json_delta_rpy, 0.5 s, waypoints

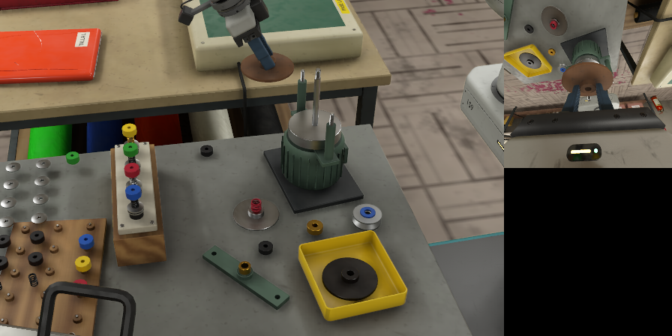R 648 20 294, -46 6 -89, -13 -99 -1, 31. Base. Camera 920 1184 1020, -16 -75 -64, -98 21 0

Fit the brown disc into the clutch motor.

{"arm": {"position": {"x": -92.6, "y": 15.0, "z": 6.2}, "rotation": {"roll": -0.2, "pitch": 0.2, "yaw": 10.8}, "grip": 0.00}, "base": {"forward": 0.3, "left": 0.0, "turn_left": 0.0}}
